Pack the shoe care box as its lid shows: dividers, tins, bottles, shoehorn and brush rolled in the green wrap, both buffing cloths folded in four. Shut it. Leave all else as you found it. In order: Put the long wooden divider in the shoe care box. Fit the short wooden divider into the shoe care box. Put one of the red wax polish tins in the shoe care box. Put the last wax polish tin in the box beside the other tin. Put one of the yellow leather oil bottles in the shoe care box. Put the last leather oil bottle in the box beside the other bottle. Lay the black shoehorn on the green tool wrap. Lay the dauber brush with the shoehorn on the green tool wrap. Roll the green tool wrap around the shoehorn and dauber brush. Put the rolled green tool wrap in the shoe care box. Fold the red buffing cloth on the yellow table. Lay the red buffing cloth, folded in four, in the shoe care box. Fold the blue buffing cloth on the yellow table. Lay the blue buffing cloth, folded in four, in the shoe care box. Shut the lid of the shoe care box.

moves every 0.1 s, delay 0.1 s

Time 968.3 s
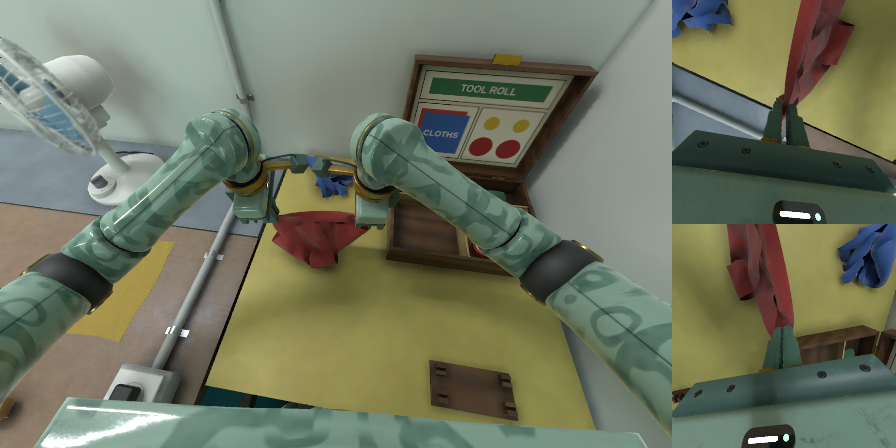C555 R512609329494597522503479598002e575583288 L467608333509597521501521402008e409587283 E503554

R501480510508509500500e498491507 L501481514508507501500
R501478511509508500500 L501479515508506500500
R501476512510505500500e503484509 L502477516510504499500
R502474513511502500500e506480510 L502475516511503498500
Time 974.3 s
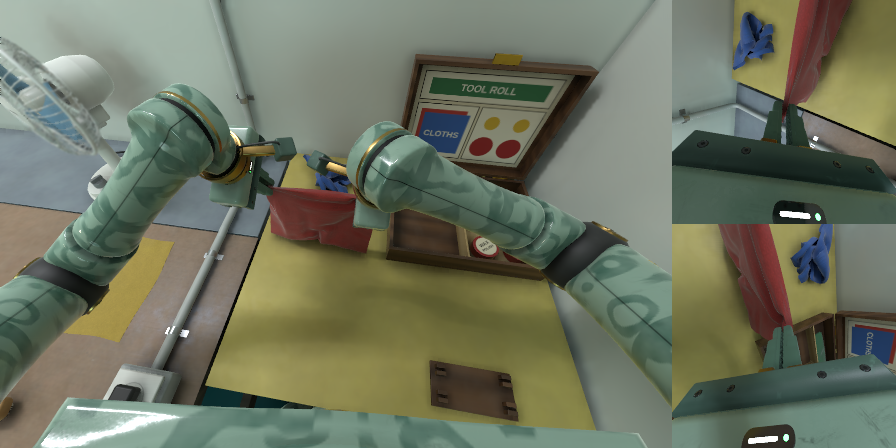C555 R512597328498587550512451586002e580577291 L468591333515587547489549413008e407587282 E503554

R498513484496500501500 L497514484496500500500
R497513484496500501500 L497514484496501500500
R497514484496500501500 L498513483496501501500
R498513484496500500500 L498513483496500501500
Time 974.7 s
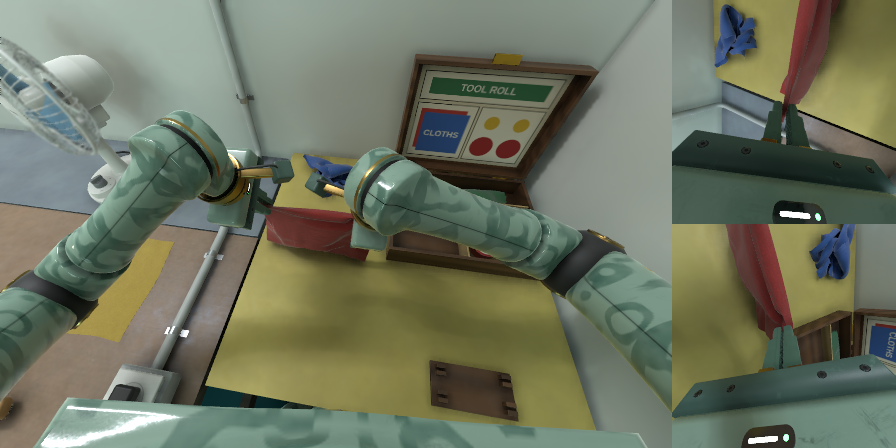C555 R511603321497589545513455589002e580580290 L467597327515589542488544411008e404588278 E503554

R498513484495499500500 L498513484496500501500
R498513484495499501500 L497513484495500501500e496505490
R498513484495500501500 L497513483495500501500e496505490
R498512484495500501500 L498512482495500501500
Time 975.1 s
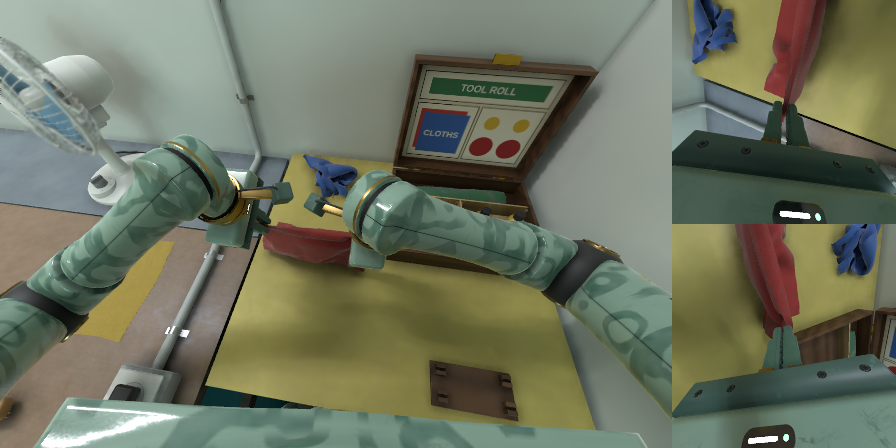C555 R511609314496592539512462591002e581583287 L466603320514592536488538408008e402590275 E503554

R497513484495500500500e498509494 L497512482495500501500
R497512485495500500500 L497512483495500501500
R498511485495500501500 L497512483495501501500
R499509488496500501500 L498510486496501501500
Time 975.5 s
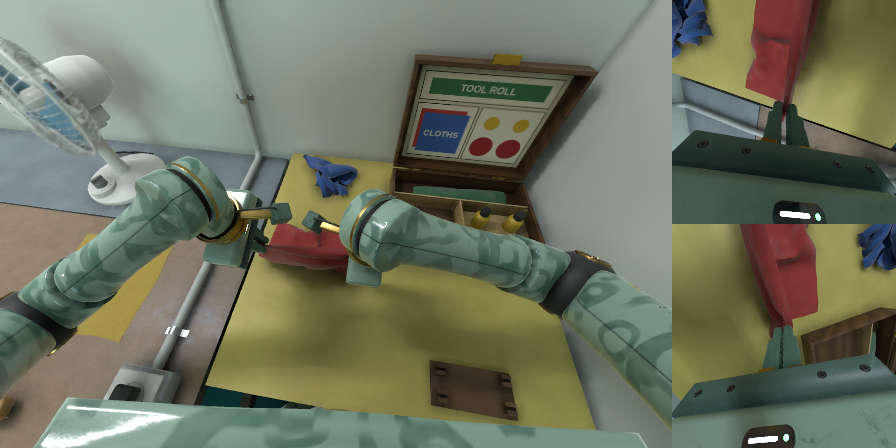C555 R510614308496594532512468594002e580586285 L465608313513595530487531406008e400591271 E503554

R499507492497500500500 L499506491497500500500
R499503495 L499503495
hold
hold
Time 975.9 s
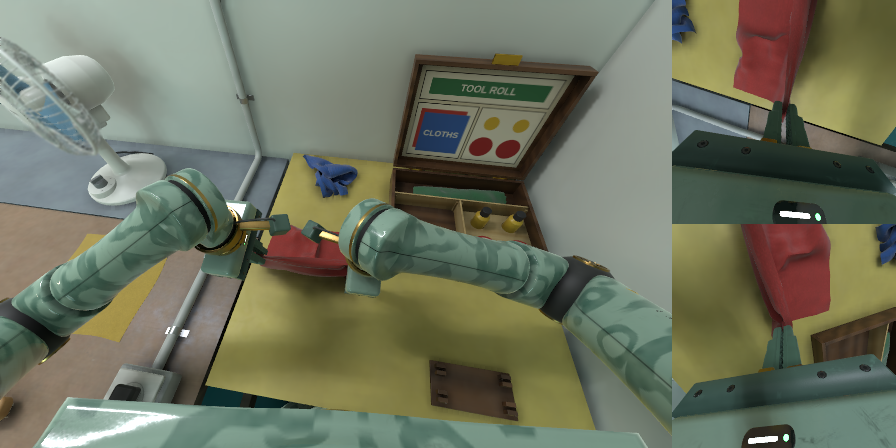C555 R509617305495596529513472595002e580587284 L464611309513596526487528405008e398591269 E503554

hold
R500502501 L500503502499500501500
R500505501499500500500 L500506504
R500507502498499501500 L501509507499500501500
R499507502498499501500 L501510508499500501500e508509496
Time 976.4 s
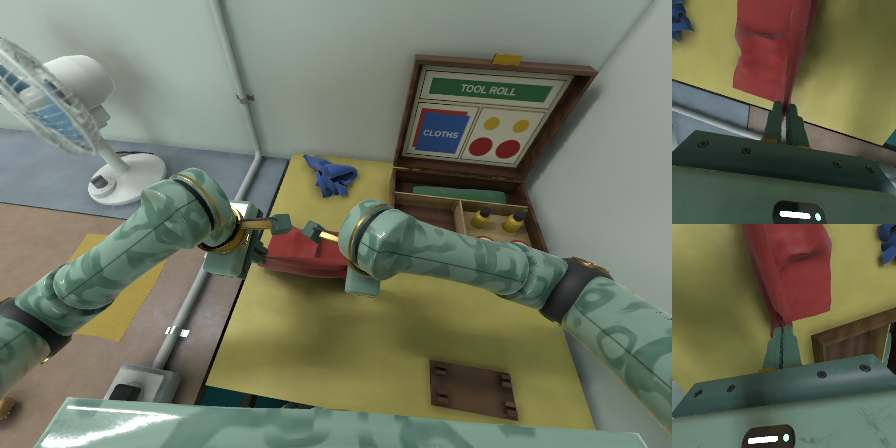C555 R509618305495596528513472595002e580588283 L464612310512596525486527405008e399592269 E503554

R499507503498500500500 L501510509498500501500
R500507504498500500500 L501509510498500501500
R501506506498500500500 L501508512498500500500
R501504508498500500500 L502506512498500500500
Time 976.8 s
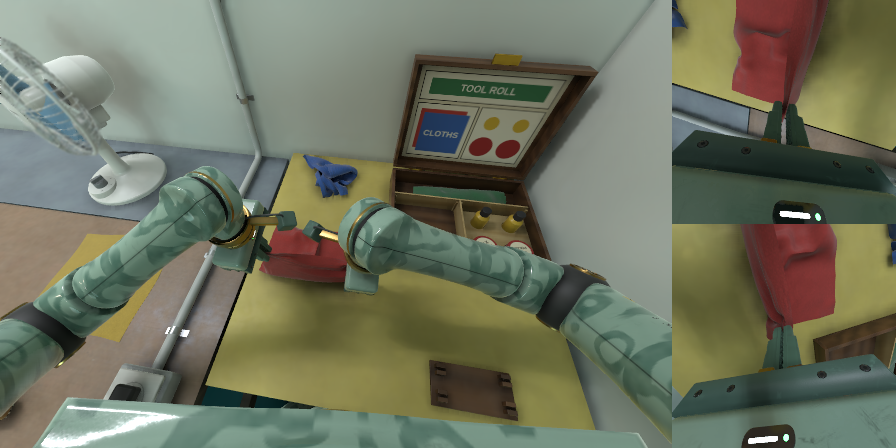C555 R509621306495597525512475596002e580590282 L465617314511597523486524404008e402595269 E503554

R501503509497500501500 L502505513498500500500
R501503510497500501500 L502504513498500500500
R501503509e498503498 L502504514498500501500
R501503509498500500500e497503498 L501504514498500501500
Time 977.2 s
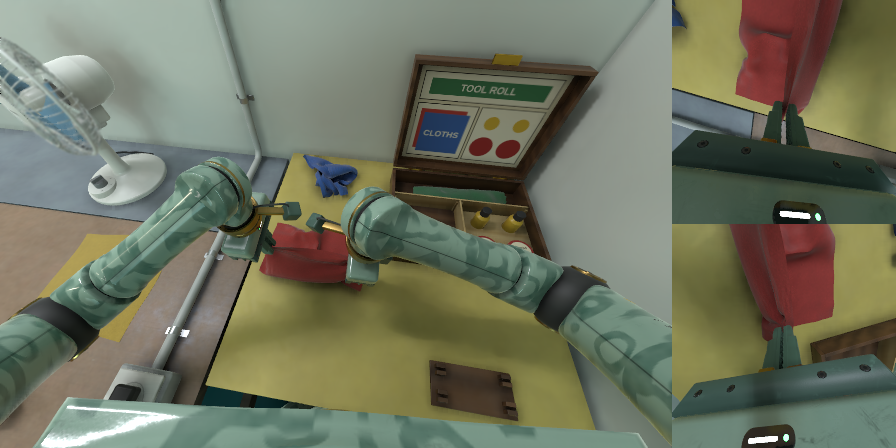C555 R509623310494598521512480597002e580590281 L465619320511598519486520403008e405595271 E503554

R502504509498500500500 L502505513498500500500
R502505510498500501500 L502505513498500500500
R501505510498500501500 L502506512
R501505509498499500500 L502507512498500500500e511504503
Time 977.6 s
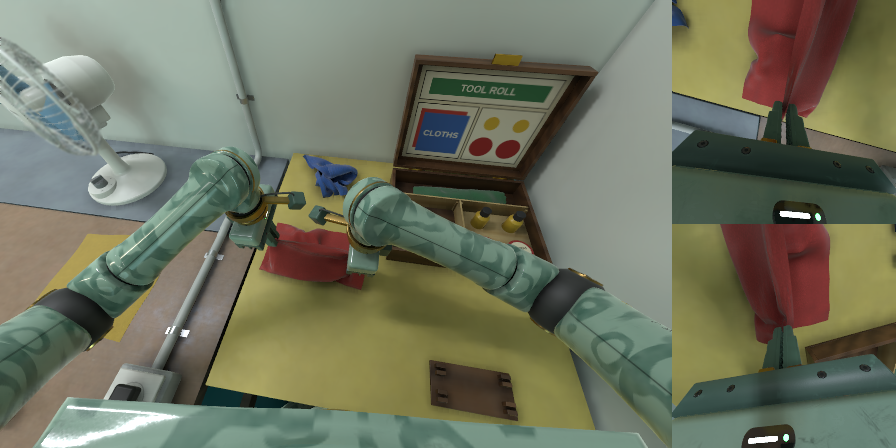C555 R510625314494598518512482598002e579591281 L466622326510598515486517402008e409595274 E503554

R501505509498500500500 L502507511
R502506509498500500500 L502507511498500501500
R502506509498500501500 L502508512498500501500
R502506509498500501500 L502509512
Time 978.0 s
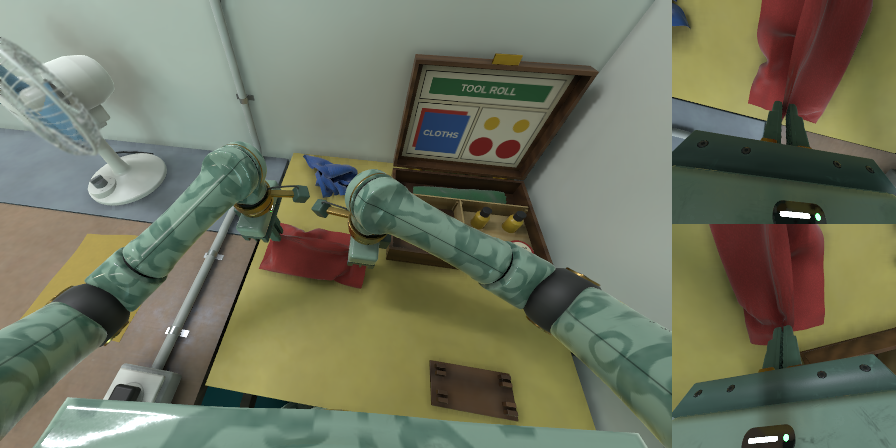C555 R510627319494599515512486598002e578591281 L467625331510599512486513402008e413596276 E503554

R502507509498500500500 L502509510499500500500
R502508508498500500500 L502509509498500501500
R501509507497500500500 L501510509498500501500
R501509507 L501511509498500501500
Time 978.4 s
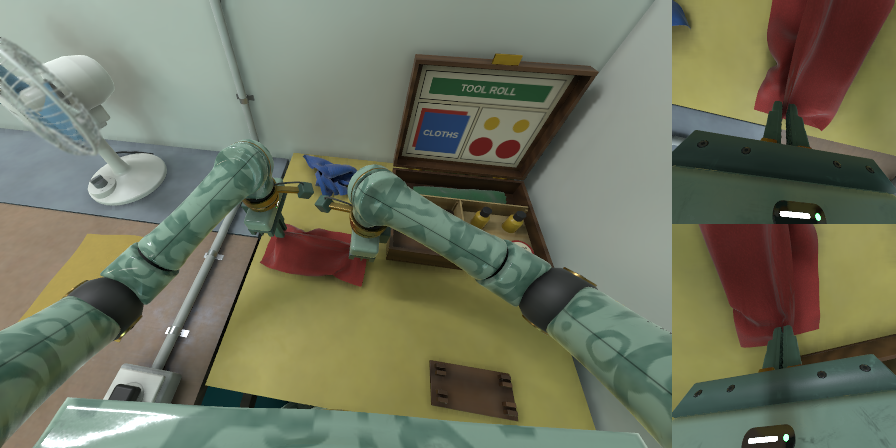C555 R511630323493599512512489599002e577591281 L467629336509599509485510402008e417596278 E503554

R501506505498500500500 L501509507
R500504503 L501505504499500500500
L500502501
hold
